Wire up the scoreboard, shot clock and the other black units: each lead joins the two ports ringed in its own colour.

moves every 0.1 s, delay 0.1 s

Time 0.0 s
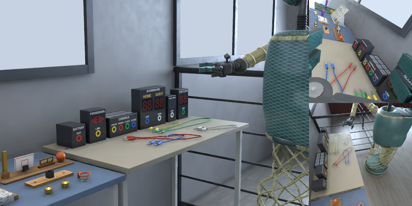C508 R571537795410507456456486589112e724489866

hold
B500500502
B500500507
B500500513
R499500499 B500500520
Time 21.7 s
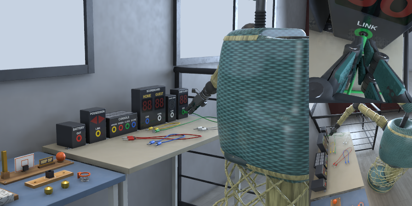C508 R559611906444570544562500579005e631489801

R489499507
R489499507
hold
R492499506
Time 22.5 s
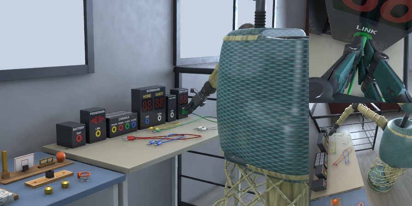C508 R557611906444570545562499578005e630489802

hold
R500499499500500500522
hold
hold
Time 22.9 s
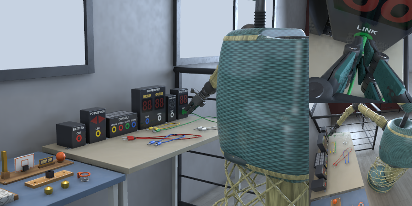C508 R557611906444570545562499578005e631489802

R500499500
hold
R500499499
R499499499
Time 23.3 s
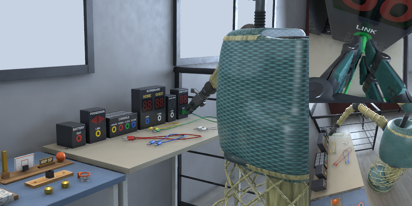C508 R558611907444570545562499578027e631489802

R497499499
hold
hold
hold
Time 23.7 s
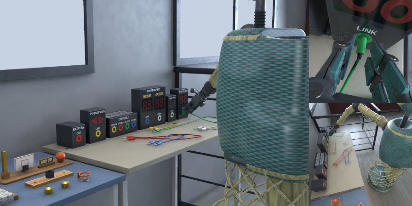C508 R557611906444570545562499578028e630489802

hold
hold
R500499499
hold
hold
R500499499
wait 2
R505485492500499501504
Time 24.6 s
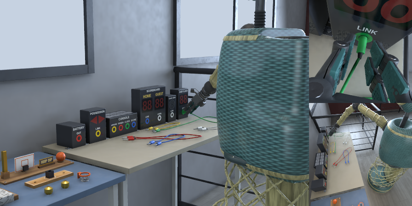C508 R557611906444570545562499578028e631489802

R509473484500497501540
R503468475500491500540
R491474468500485500530
R481481465500482500500
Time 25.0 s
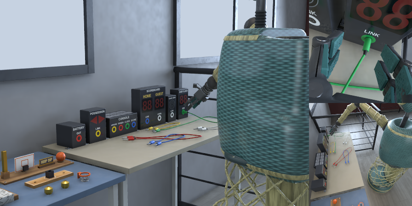C508 R559601898440569540555500584070e636481799

R478485464500481500500e490481491
R477488463500481500500e487484492
R475489461500481500500e489488494
R475491461499481500500e489491495
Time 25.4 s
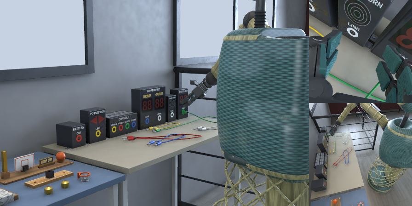C508 R550595883431569523531499595070e634472795

R476493462499481500500
R476496462500481500500
R475497461500481500500
R475498461499481500500
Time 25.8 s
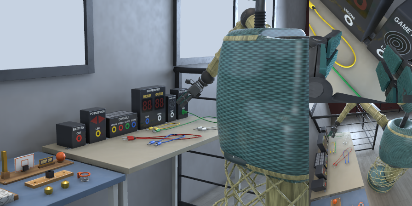C508 R540592867427569503504499600070e631469793

R475500461499481500500
R475502462500481500500
R476504462500481500500
R477505462500481500500
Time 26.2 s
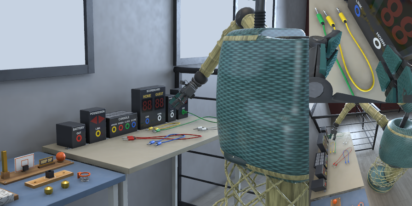C508 R530593850430569483476499597070e624468792

R477508463500482500500
R477511463499482500500
R478513464499482500500
R478516465500481500500
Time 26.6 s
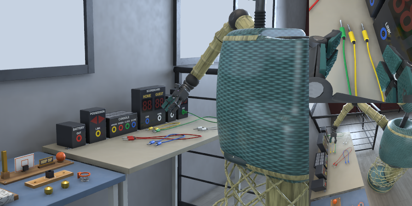C508 R521597834437569464451500587070e614471791

R479517466500482500500
R482517470500485500500e472513498
R486514477500489500500
R492508486500494500500
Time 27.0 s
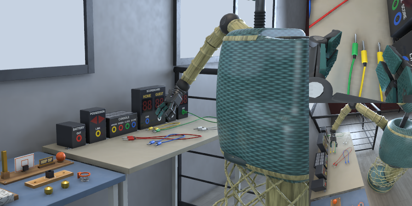C508 R513604820447569450431500572070e603476791

hold
R500499499
hold
R499501500500500500460
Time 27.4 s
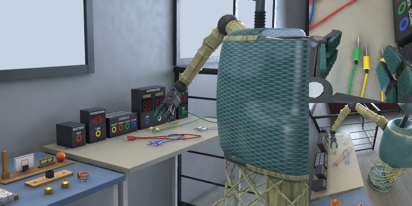C508 R512605818449569449429500570070e600478790

R501510500500496500460
R502520499499492500460
R502524499499492500475
R501521500500494500500
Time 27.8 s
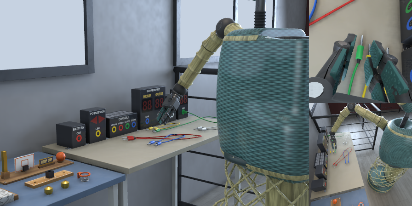C508 R512611818453569444424500565023e597482791

R501517499501496500500
R500515499
R499510500500500500500
R498505502
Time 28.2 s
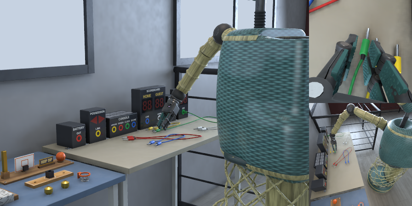C508 R512618818456569442421500561022e594489793

R495500503
R493500502
R491500497
R492500492
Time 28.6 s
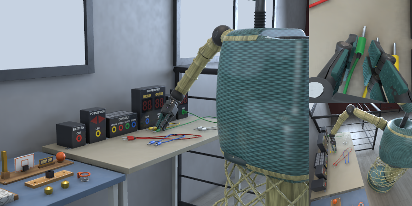C508 R510619819456569443421500561022e593491793

R492500488
R492501488
R494501492
hold
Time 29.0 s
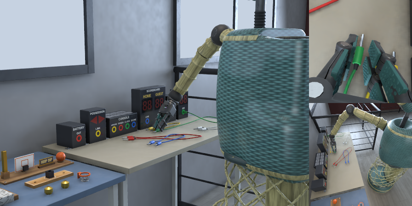C508 R507619815456569443421500561022e591490792

R499501498500500500478
R499501499
hold
hold
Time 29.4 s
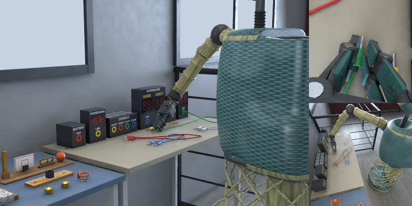C508 R507619814456569443421500561014e591490792

hold
hold
R499492498500508500500
R499482497500516500500
R501476495500519500500
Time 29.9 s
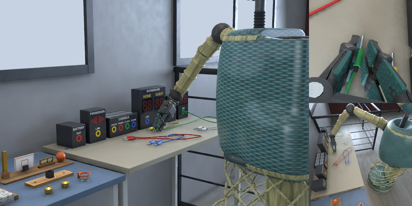C508 R506617814451569446426500567013e592488792

R501477492500519500500
R498481488500520500500
R496484485499520500500
R494486483499519501500
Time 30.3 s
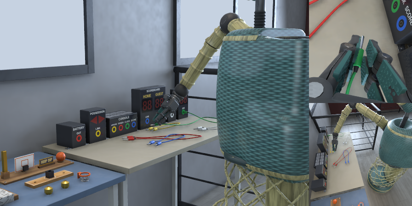C508 R506608810438569463449500586013e603475790

R493488482500519501500
R493491481500520500500
R493491481500519500500
R493493482500517500500
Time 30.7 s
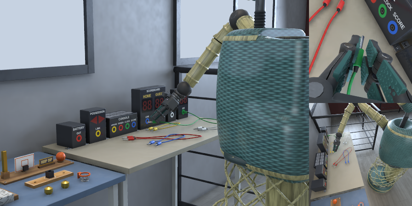C508 R503604802429568482476500597013e615471792

R493495483500515500500
R493496485500514500500e558564528
R493496487500514501500e547568523
R491496488500515501500e529556516
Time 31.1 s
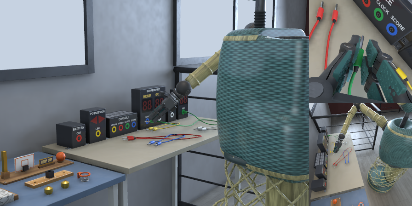C508 R500602795428569499499500600013e636488802

R487497487500517501500e509547511
R484499487500519501500e494540508
R482502489501520501500
R479504492501520501500
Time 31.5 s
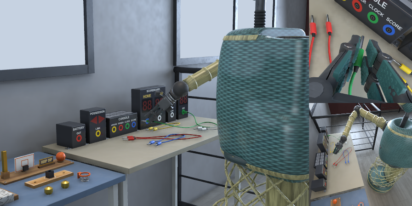C508 R495601789429569518525500597013e641508807

R477507494501519501500
R477509496500519500500
R479510498500518500500
R481510500501516500500
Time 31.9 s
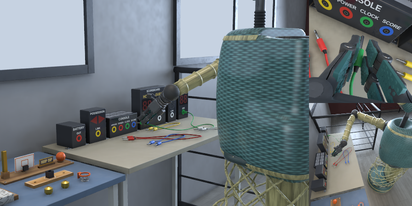C508 R485604788437568537551501586013e627518807

R486507500501510500500
hold
hold
hold
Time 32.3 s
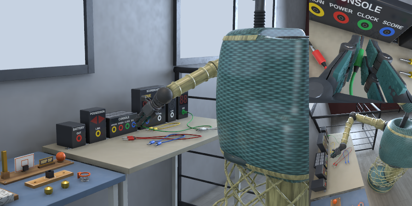C508 R481606788442568545561500579013e616521806

hold
hold
hold
R499501500
R499501500
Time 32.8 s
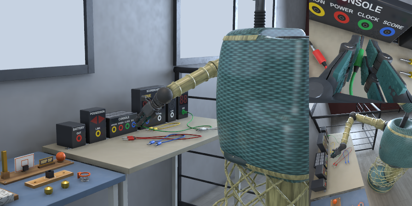C508 R481606788442568545561500579013e616521806

hold
hold
hold
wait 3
R494504505499501499500
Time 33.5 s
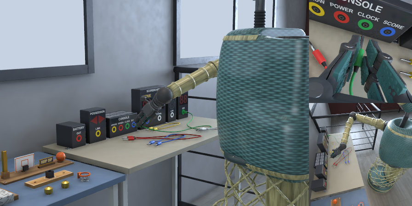C508 R481606788442568545561500579013e616521806

R489508510
R486508511499501498500
R487506511499501499500
R489502508
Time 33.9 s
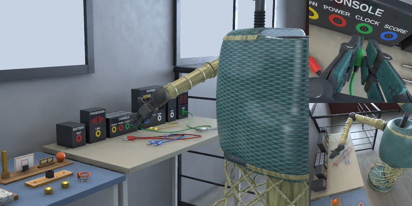C508 R476609792444570545562500578013e612522805

R491501507
R491500507
R491500507
R491499507
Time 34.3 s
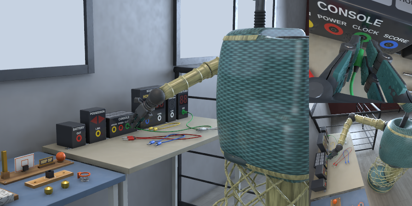C508 R472610795444570545562500578013e609522804

R491499507
R493499505
R496499503
R499499501
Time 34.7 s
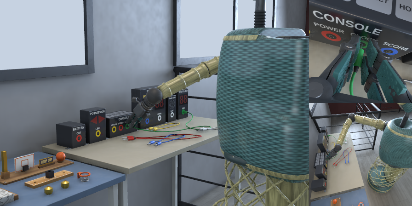C508 R469610797444570544562500578013e607522804

R500499500
hold
hold
R500499500500500500510
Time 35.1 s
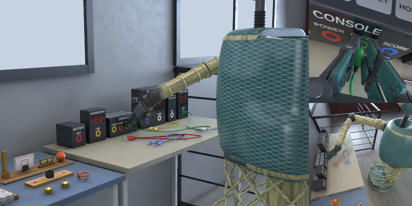C508 R469610797444570544562500578013e607522804

R500499500500500500509
hold
hold
R505502495
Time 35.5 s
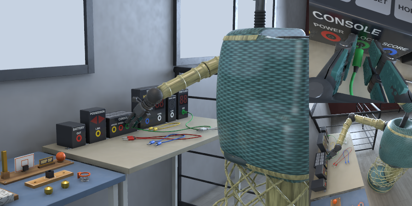C508 R469609797444570544562500578023e607522804

R514504488
R515504487
hold
hold
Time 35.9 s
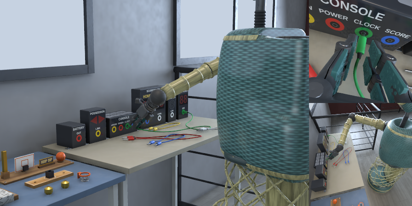C508 R474611793444570544562500578023e610523805

hold
R499500500500500500477
R500499500
hold
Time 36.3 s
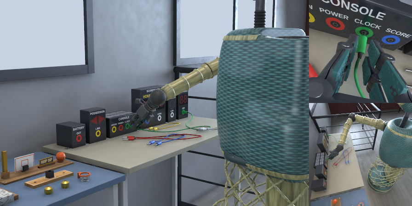C508 R474611793444570544562500578011e610523805

hold
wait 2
R497500501
R493500505
R489499508
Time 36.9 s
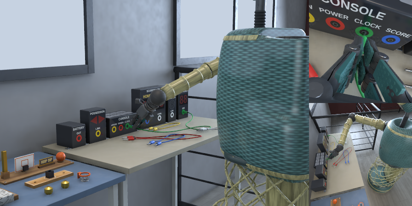C508 R474611793444570544562500578005e610523805

R488499510
R489500509
R490500508
R489500509
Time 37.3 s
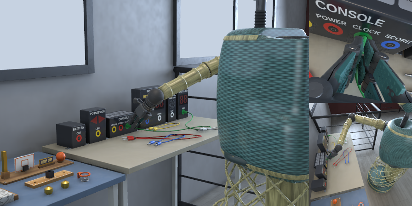C508 R471611795445571543562500578005e608522804

R489500509
R491500508
R494500505
R497500502
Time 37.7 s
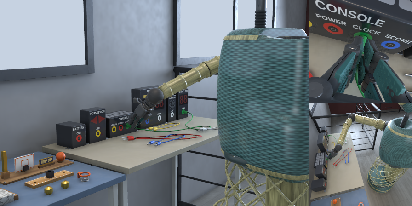C508 R471611795445572543562500578005e607522804

R499500500
R500500499
hold
R499500499501500500522
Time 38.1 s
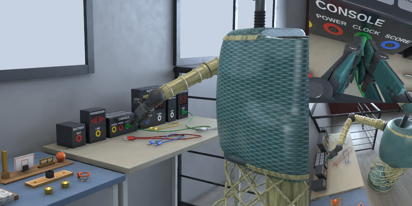C508 R472611795444570544562500578005e608522804

R500500500
R499500501500500500500
hold
R499499499
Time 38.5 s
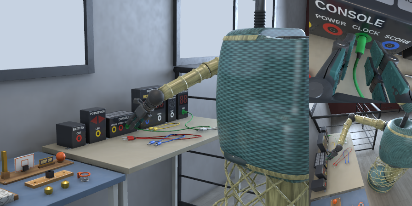C508 R471611795444570545562500578028e608522804

hold
hold
hold
hold
R507488494500499500504
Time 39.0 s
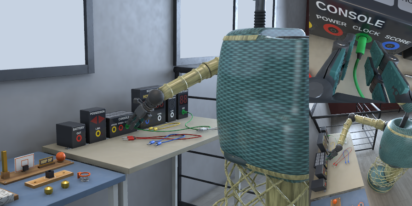C508 R471611795444570545562500578028e608522804

R513476488500498500540
R515474486500492501540
R513481485500485500526e528487504
R512486485500481500500
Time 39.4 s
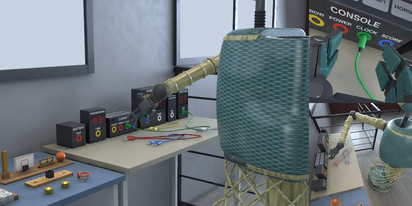C508 R476602790440569540556500583070e614517805

R512487483500481500500
R513488481500481500500
R513489481500481500500
R513492481500481500500
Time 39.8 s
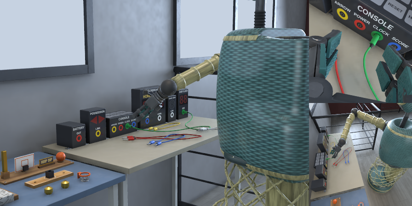C508 R483597782431569520527499596070e627510806

R513494480499481500500
R513495480499481500500
R514496479499480500500
R514497478500480500500
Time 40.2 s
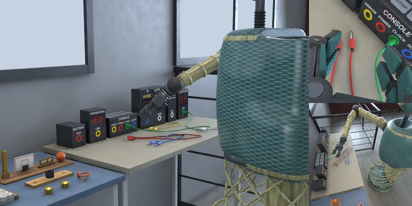C508 R489594773428569499499500600070e633500805

R514498479500481500500
R512500481499483500500
R510500483499485500500
R510501484500485499500
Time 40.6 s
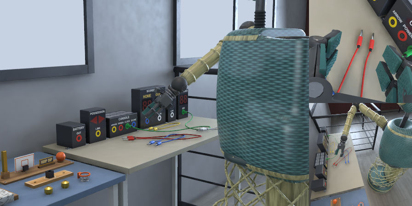C508 R494594766429568483476500597070e630486800

R512503483501484499500e445434457
R514504481501482499500e453454463
R516507481500481499500e460471471
R515509482500481499500e465482477
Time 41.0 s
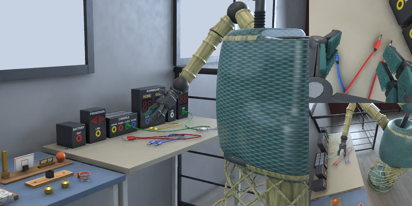C508 R499595758436569466453499588070e611462785

R513511481500481499500e469491483
R512512481500481499500e472497487
R512513483500481500500e473502490
R511514483500482500500e475505493
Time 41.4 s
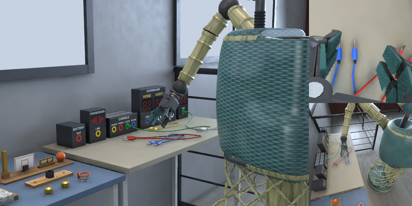C508 R505600751448569450430500572070e599457778

R511514484500485500500e479507496
R508512487500489499500e484507497
R505507493500494499500e492504499
R501502498500498500500e497501499
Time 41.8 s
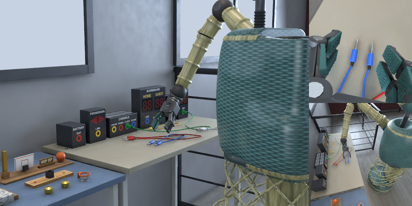C508 R510606745460569440417500556070e590460776

R500499500
hold
hold
R497509496500500500460
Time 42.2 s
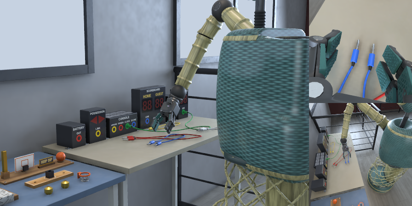C508 R510606745460569440417500556070e590460775

R495518492500499500500
R495522491
R495521493
R497519495500500500500
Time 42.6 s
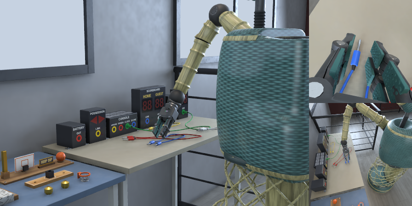C508 R508613742460569440416500555030e586465777

R498516497
R499511498
R500505499
hold
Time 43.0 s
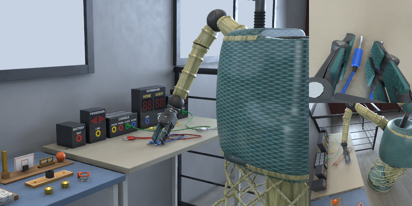C508 R507619741460569439416500555030e584472780

hold
R500501499500500500470
hold
hold
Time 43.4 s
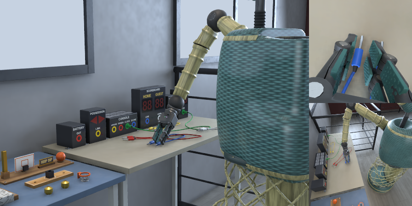C508 R507619741460569440416500555015e584472780

hold
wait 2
R499485500500502500500
R499471502500505500500
R499467505500510500500
